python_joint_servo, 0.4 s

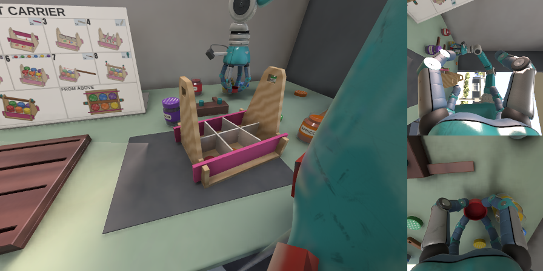R joints 88 96 -111 106 -81 59 -75, 380 -506 23, -1 0 -100, 12 -99 0, 35, tips 0 -23 122, 25 0 122, 0 25 122, -24 0 122. L joints 62 54 -68 126 -47 -3 -14, 386 -19 216, 17 -98 0, 70 12 70, 91, tips 0 52 123, 52 0 123, 0 -52 123, -52 0 123. Torso joints 396. Base. Head -49 38. Camera 134 -65 183, 52 -60 -61, -75 -66 0
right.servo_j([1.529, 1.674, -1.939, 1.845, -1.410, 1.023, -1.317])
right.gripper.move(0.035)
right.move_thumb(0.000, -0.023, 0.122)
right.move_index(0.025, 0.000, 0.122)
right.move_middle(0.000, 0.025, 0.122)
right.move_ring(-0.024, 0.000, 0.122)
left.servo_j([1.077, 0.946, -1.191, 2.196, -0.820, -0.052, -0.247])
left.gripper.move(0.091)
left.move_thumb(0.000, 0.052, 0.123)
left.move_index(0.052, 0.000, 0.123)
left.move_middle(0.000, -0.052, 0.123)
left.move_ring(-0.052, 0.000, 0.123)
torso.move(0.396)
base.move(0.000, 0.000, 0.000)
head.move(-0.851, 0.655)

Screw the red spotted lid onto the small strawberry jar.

right.servo_j([1.619, 1.707, -1.816, 1.901, -1.176, 1.169, -1.328])
right.gripper.move(0.021)
right.move_thumb(0.000, 0.008, 0.100)
right.move_index(-0.018, 0.000, 0.088)
right.move_middle(0.000, -0.018, 0.088)
right.move_ring(0.018, 0.000, 0.088)
left.servo_j([1.078, 0.945, -1.192, 2.195, -0.820, -0.053, -0.247])
left.move_ring(-0.053, 0.000, 0.123)
